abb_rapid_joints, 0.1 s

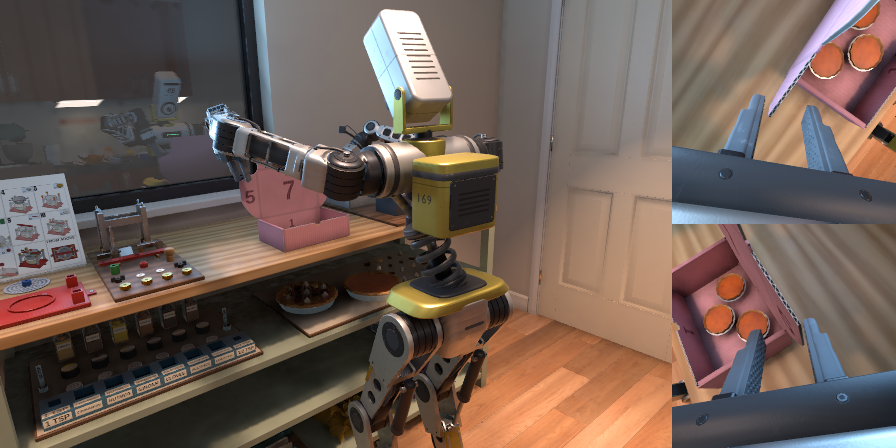R joints 84 26 -65 56 107 -72 -49, 627 -80 199, 21 72 -67, 96 -28 0, 36. L joints 112 37 -107 53 121 -84 -48, 598 272 224, 16 -30 -94, -89 -46 0, 36. Torso joints 417. Base. Camera -798 723 453, 84 -47 -27, -50 -86 -4
T_ROB_R: MoveAbsJ [83.6,26.0,-64.5,56.1,107.5,-71.7,-48.5], vmax, fine, tool0;
T_ROB_R: g_MoveTo 36.0;
T_ROB_L: MoveAbsJ [111.9,37.3,-107.2,53.2,120.8,-83.8,-47.9], vmax, fine, tool0;
T_ROB_L: g_MoveTo 35.6;
Set_torso [416.8];
Set_base [0.0,0.0,0.0];

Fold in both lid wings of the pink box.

T_ROB_R: MoveAbsJ [82.9,24.0,-64.7,54.3,106.9,-70.9,-49.6], vmax, fine, tool0;
T_ROB_R: g_MoveTo 32.0;
T_ROB_L: MoveAbsJ [110.1,37.4,-106.9,54.3,120.1,-81.9,-47.6], vmax, fine, tool0;
T_ROB_L: g_MoveTo 31.8;
